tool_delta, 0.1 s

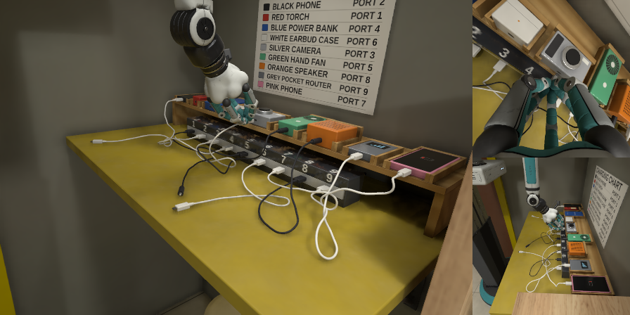R 29 176 800, 45 77 45, 49 21 -85, 9, tips 0 -13 146, 8 -3 145, 7 10 147, -7 11 146, -10 -4 146. Base. Camera 300, 2 34 94, 100 -5 0

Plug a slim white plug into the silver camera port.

R501499502500500500491t500504498i498501499m498496497r502496498l504502498 B500500500
